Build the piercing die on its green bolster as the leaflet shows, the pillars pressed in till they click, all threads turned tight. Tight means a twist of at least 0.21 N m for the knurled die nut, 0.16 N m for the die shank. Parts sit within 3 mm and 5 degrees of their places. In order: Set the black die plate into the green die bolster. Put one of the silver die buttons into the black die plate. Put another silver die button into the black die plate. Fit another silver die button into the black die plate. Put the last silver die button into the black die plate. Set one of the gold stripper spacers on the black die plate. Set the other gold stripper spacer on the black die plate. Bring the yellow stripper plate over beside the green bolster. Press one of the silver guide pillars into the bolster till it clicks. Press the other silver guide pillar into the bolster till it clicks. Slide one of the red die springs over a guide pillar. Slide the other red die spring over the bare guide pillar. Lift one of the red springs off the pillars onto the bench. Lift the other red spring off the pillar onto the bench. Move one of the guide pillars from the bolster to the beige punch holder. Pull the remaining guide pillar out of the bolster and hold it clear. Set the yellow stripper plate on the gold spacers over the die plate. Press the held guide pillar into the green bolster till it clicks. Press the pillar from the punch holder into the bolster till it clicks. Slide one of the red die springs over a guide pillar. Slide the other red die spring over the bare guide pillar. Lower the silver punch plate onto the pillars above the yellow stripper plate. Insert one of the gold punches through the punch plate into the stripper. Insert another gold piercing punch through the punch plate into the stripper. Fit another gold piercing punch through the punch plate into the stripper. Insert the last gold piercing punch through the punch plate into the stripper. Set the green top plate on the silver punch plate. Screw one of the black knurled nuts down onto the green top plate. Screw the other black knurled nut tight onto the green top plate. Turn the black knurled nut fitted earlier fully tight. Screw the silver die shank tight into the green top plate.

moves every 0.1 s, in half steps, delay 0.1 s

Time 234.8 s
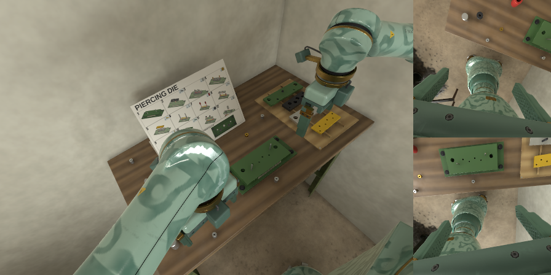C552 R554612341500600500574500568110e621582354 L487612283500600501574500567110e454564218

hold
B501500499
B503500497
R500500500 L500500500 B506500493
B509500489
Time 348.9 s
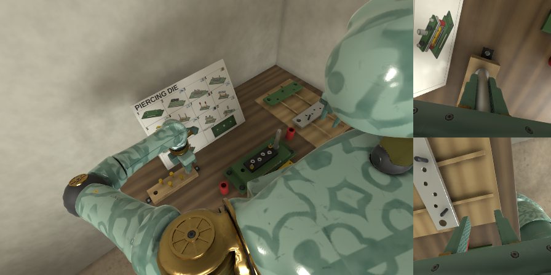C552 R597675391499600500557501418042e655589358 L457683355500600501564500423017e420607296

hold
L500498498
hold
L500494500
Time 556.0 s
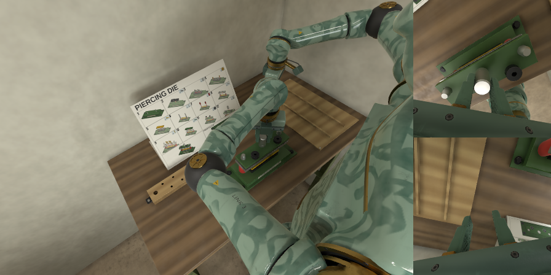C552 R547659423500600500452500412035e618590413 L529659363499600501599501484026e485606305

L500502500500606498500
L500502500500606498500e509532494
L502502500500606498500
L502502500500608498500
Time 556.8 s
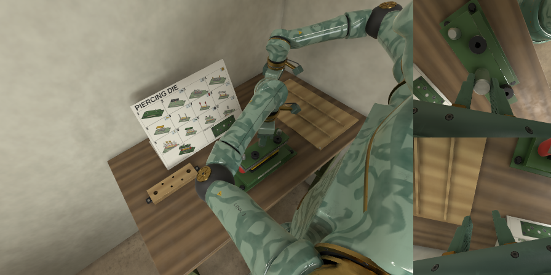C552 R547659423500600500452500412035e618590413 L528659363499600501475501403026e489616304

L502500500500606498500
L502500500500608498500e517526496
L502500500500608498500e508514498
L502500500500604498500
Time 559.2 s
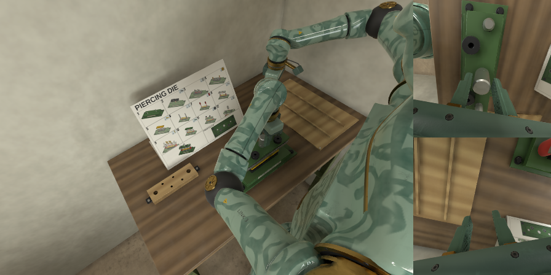C552 R547659423500600500452500412035e618590413 L528659363500600501446499584034e494624302

L500498500500388498500e484480504
L500498498500390498500
L501500498500390500500
L500498500500390500500
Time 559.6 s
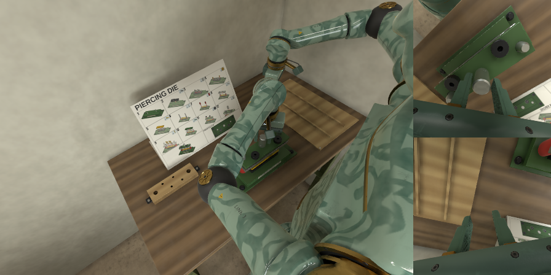C552 R547659423500600500452500412035e618590413 L528659363500600501402500518034e490619303

L500498500500390500500e490480502
L500500498500390500500
L501500498500388500500
L501500498500388500500
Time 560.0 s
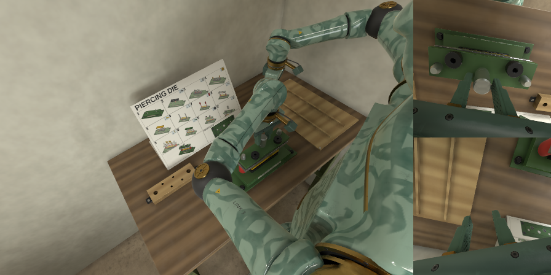C552 R547659423500600500452500412035e618590413 L528659364500600501414500449034e488614304

L500498500500390500500
L500498500500390500500e493480504
L500498500500390498500
L500500498500390498500
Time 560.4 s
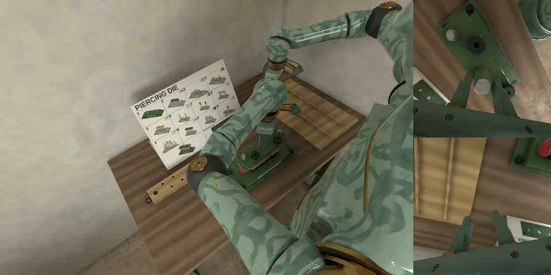C552 R547659423500600500452500412035e618590413 L529659363500600501489501401034e485608305

L500498498500388500500
L500498498500388500500
L500498500500390500500
L500500500500390500500e499478504
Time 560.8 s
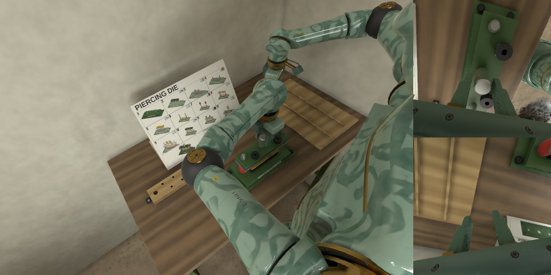C552 R547659423500600500452500412035e618590413 L528659363500600501566501425034e484602306

L500500500500390500500
L501500498500390498500
L502498500500388498500
L500498500500388500500
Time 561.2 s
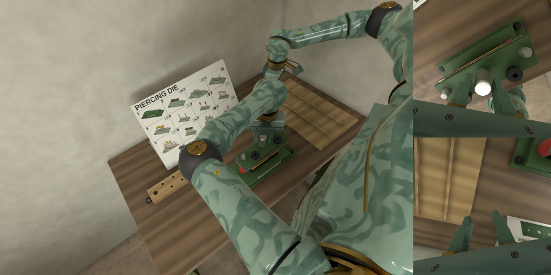C552 R547659423500600500452500412035e618590413 L528660363500600501600500497034e483597307

L500498498500390500500
L500498498500390500500
L500498498500390500500e500476502
L500498500500390500500
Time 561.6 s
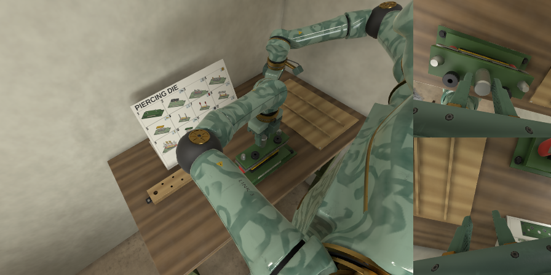C552 R547659423500600500452500412035e618590413 L528659363500600501570500572034e484590308

L502500500500398498500
L500500500500434500500
L500498498500484500466
L501498498500542500500
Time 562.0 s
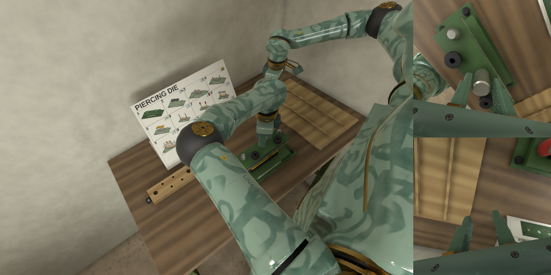C552 R547659423500600500452500412035e618590413 L528659364500600500518500598034e485585309

L502500500500588500500
L502498500500608500500
L501498498500612500500
L501498498500610498500
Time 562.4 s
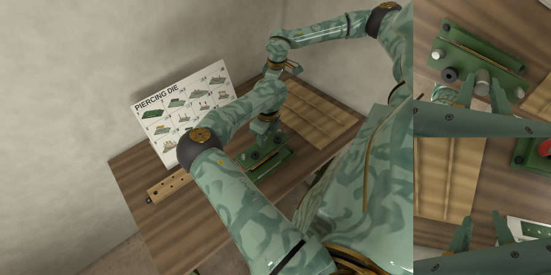C552 R547659423500600500452500412035e618590413 L528659364499600501573500568026e484589308

L500498498500610498500
L500498498500610498500
L500498498500610498500
L499498496500612498500
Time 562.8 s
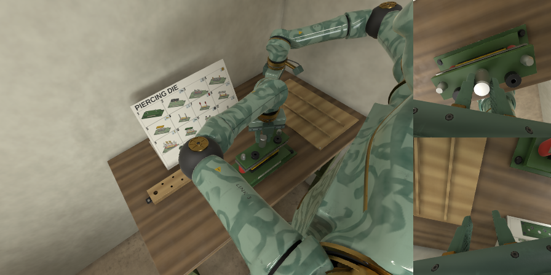C552 R547659423500600500452500412035e618590413 L529659364499600500600501494026e484595308

L499498496500612498500e498538490
L499498496500612498500
L497498497500612498500
L498498499500610498500
